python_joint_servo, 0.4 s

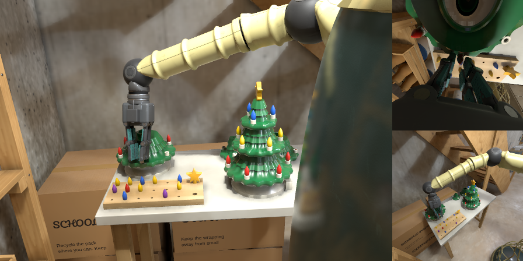R joints 102 10 61 64 -49 -74 -101, 861 77 98, -24 18 -95, -60 -80 0, 20. Torso joints 621. Base. Camera -21 276 504, 85 -37 -36, -42 -91 -6
arm.servo_j([1.775, 0.175, 1.063, 1.120, -0.847, -1.298, -1.764])
arm.gripper.move(0.020)
torso.move(0.621)
base.move(0.000, 0.000, 0.000)

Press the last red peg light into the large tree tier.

arm.servo_j([1.820, 0.171, 1.072, 1.147, -0.827, -1.324, -1.766])
